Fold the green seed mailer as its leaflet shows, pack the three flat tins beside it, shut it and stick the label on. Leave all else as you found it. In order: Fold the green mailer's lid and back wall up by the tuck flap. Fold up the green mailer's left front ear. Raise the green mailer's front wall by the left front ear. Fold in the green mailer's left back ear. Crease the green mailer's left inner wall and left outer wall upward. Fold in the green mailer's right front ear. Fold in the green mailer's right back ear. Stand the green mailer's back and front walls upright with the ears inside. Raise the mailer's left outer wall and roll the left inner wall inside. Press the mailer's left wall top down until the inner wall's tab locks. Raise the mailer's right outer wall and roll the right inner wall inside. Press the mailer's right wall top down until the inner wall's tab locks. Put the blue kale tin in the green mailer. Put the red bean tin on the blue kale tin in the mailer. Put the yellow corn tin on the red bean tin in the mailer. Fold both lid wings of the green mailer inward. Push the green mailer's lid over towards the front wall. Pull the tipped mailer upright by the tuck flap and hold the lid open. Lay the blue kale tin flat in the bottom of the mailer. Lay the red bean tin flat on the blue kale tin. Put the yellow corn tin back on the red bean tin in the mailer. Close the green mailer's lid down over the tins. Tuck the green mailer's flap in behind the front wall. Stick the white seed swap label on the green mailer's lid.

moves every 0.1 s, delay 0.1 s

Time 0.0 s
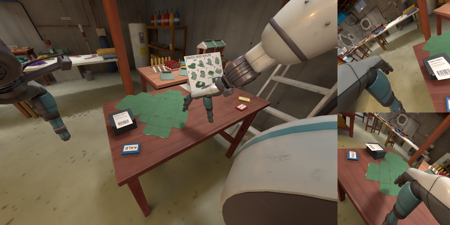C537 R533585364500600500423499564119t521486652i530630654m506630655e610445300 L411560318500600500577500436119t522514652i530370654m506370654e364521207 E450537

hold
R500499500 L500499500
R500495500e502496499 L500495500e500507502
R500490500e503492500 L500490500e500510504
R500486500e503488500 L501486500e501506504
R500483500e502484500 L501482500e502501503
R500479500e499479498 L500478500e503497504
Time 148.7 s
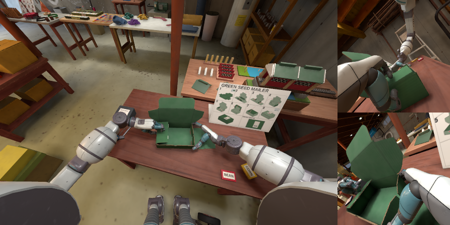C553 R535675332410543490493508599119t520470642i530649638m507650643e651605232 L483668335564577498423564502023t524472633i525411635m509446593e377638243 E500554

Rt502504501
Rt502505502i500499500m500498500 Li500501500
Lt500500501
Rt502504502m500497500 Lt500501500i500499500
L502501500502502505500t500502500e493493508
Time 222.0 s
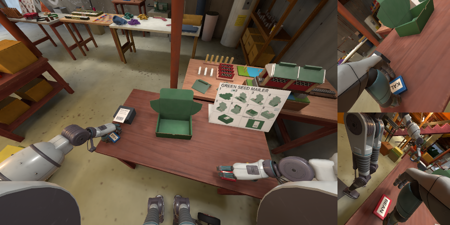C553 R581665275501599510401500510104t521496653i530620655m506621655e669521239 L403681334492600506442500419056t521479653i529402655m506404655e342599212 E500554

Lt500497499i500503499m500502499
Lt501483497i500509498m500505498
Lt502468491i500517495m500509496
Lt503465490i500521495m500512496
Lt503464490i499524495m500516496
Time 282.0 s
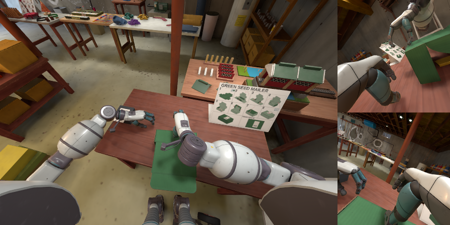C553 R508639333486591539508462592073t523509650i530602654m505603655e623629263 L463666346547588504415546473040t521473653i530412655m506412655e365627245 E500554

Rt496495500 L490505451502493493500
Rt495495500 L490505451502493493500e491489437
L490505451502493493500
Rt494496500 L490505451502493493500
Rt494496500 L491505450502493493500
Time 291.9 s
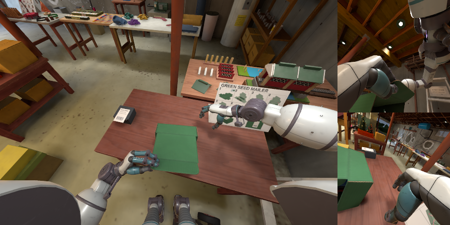C553 R561651346479598495435491576078t521508653i530607655m505607654e665564253 L483629280600502493494585448000t521452653i528435654m505437654e392632171 E500554

R516507484498482497500 L503475535483499502500
R514508483498482496500 L503477537482499502500e482502524
R514507482498482496500 L503479539482499502500t503466484i501524489m502512494e486505527
R513506483498484497500 L504481540483499502500e480502534
R509503489499490498500 L504484541483499502500e470496544
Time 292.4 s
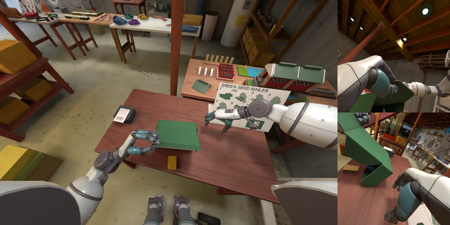C553 R571655336489599487414497551078t521508653i530607655m505607654e666562251 L485616298600502492492564424000t521452653i528435654m505436654e384633182 E500554

R503501496499496499500 L504487542483499502500e463491550
L503491542484498502500e463487553
L503492542485498502500
L503495540485499502500
L504498539485500502500
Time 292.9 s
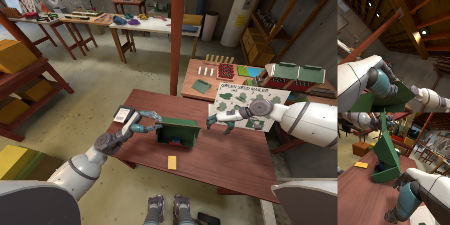C553 R573655334492599485410499543078t521508653i530607655m505607654e666562251 L487609320600502491491539408000t521453653i529435654m506436654e366628210 E500554

L504499538485499502500
L503501538486499502500
L502504535487499502500
L502505533488499502500
L502506531488499503500
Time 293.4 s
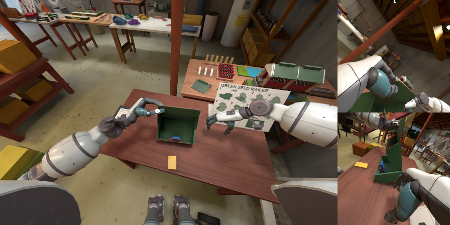C553 R573656334492599485410499543078t521508653i530607655m505607654e666562251 L489609341600502491490511401000t521453653i529435654m506436654e352613243 E500554

L502507530488500503500
L502508528489500502500
L501509527490499502500
L501508524491499502500
L501508522491500502500
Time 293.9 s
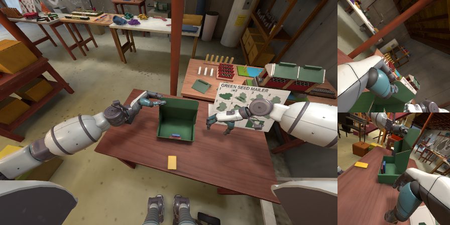C553 R573656334492599485410499543078t521508653i530607655m505607654e666562251 L490613355599503490491493401000t521453653i529435654m506436654e348602260 E500554

L501509520491500502500
L501508520492500501500
L501508518493500501500
L501509516493500501500
L501508514494500502500
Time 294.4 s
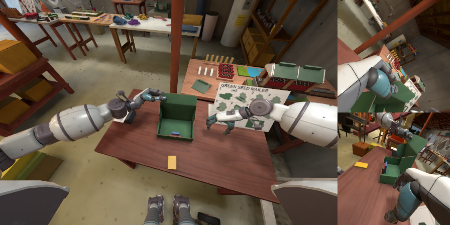C553 R573656334492599485410499543078t521508653i530607655m505607654e666562251 L491617366599502490491477403000t521453653i529435654m506436654e348593274 E500554

L501508514494500501500
L501508514494500501500e504492515
L501508513494500501500e504493513
L501504508e502494509
Le500497504
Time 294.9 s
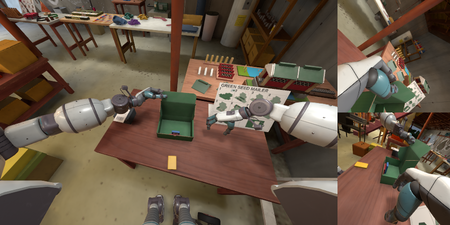C553 R573656334492599485410499543078t521508653i530607655m505607654e666562251 L492622373599503489491467406000t521453653i529436654m506436654e350588282 E500554

L500501499
hold
hold
Ri500501500
Rt500497500i498505501m500490497
Rt500490501i496513501m501472485
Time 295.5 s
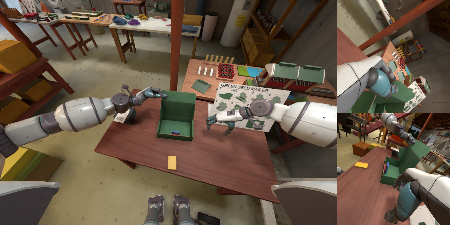C553 R573655334492599485410499543078t521508653i530607655m505607654e666562251 L492622374599503490491466406000t521453653i529435654m506436654e350587283 E500554

Rt500482499i493517499m502452459
Rt501482498i494516497m502461451
Rm502478457
Rt500494499m501494478
Rm501498490
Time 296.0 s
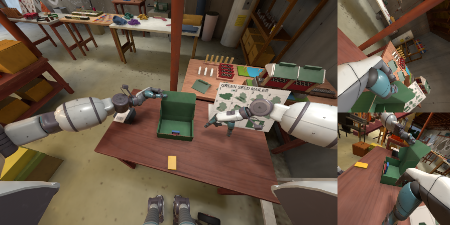C553 R573655334492599485410499543084t522488652i522628653m508556602e666562251 L492622374599503490491466406000t521453653i529435654m506436654e350587283 E500554

hold
Rm500500499
R493499498502499499500t500505502i499490502
R481496496505498499500t500509502i499486502
R471494494507497498500t500511501i500485501
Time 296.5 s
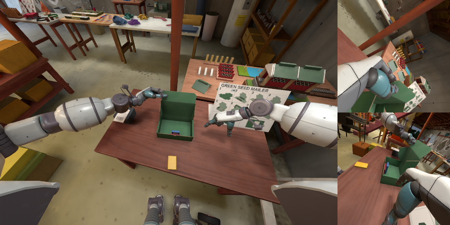C553 R572655333492599486410499543083t521487652i522627653m508554593e666562251 L492622374599503490491466406000t521453653i529435654m506436654e350587283 E500554

R468493493508496498500t500511500i500488500
R468494493508496498500t500510500i500490500
R469494493508496498500t500510500i500495500
R469494493508496498500t500510500i500495500
R469493493508496498500t500507500i501491500m500500499e495508511
